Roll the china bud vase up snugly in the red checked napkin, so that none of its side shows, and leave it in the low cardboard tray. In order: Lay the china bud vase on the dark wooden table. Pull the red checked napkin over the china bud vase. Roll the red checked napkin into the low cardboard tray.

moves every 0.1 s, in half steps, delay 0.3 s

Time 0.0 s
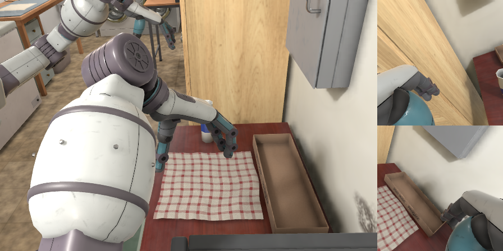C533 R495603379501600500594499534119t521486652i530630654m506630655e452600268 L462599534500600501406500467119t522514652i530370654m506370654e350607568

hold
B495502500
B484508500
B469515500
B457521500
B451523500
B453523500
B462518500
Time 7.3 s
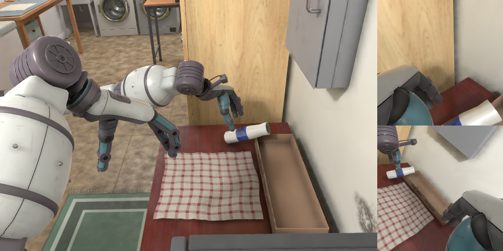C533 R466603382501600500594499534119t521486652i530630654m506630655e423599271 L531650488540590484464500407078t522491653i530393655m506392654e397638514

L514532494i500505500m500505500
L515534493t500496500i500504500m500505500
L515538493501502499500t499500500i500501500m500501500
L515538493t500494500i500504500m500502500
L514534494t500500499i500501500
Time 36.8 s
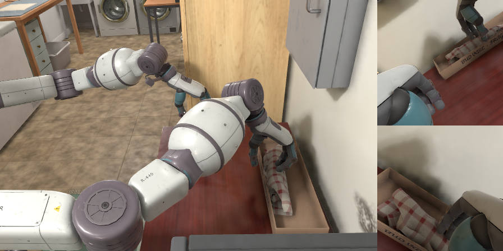C533 R547658437485599501599515493052t521522653i530594654m506594654e455616350 L496651495508600500401508511048t521476653i530408655m506407655e368635547

R458436504498500490500t500489500i500510500m500510500
R446426504498500482500t500489500i500511500m500511500e498484462
R444432504498500479500
R453448502498498482500i500504500
R472470501498500490500
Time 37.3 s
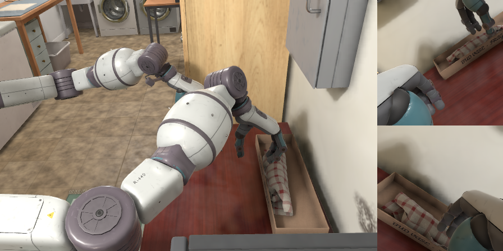C533 R538647437490600501599510493069t521514653i530602655m506602654e455613344 L496651495508600500401508511048t521476653i530408655m506407655e368635547

R489488500500500497500
R499498501500500500500
hold
hold
hold
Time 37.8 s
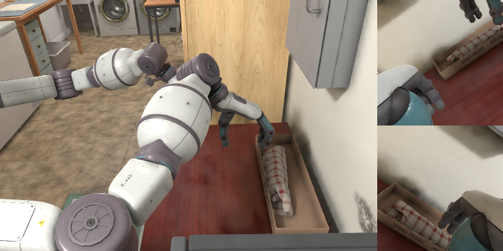C533 R530638438502600500600498493080t521508653i530608655m506608654e455611337 L496651495508600500401508511048t521476653i530408655m506407655e368635546

hold
hold
hold
hold
hold
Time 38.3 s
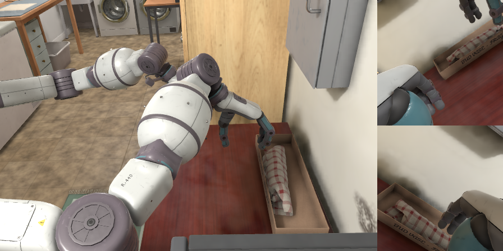C533 R530638438502600500600498493080t521508653i530608655m506608654e455611337 L496651495508600500401508511048t521476653i530408655m506407655e368635546

hold
hold
hold
hold
hold
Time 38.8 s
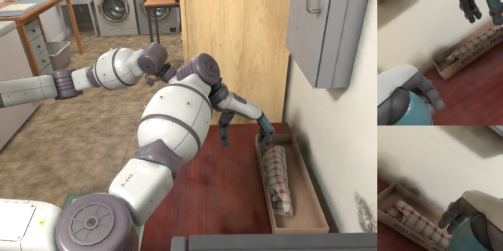C533 R530638438502600500600498493080t521508653i530608655m506608654e455611337 L496651495508600500401508511048t521476653i530408655m506407655e368635546

done
